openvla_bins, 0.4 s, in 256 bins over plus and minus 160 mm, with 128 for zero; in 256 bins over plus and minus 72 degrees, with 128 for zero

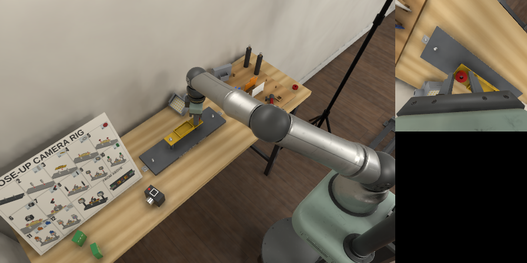R -4 -56 1232, -1 58 82, -9 81 -58, 35. Base. Camera 1060, 1 -58 -82

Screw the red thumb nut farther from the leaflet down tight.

128 128 128 129 78 57 81 128 128 128
